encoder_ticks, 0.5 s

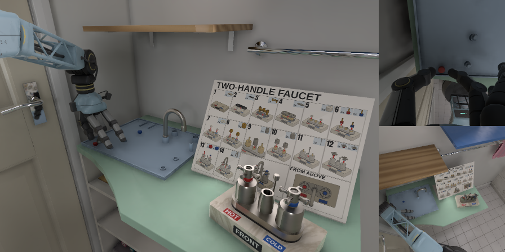R joints -25 26 10 83 -5 72 123, 656 377 863, 0 0 -100, 5 -100 0, 28, tips 0 -26 176, 30 124 157, 0 25 178, -30 124 157. Torso joints 171. Camera 249 -393 1250, 72 56 -40, 61 -79 -1
1764,2340,2166,2991,1995,2864,3444,28,0,-26,176,30,124,157,0,25,178,-30,124,157,171

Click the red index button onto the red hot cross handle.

1762,2340,2165,2995,1995,2861,3445,29,0,-27,176,30,124,156,0,25,178,-30,125,157,171
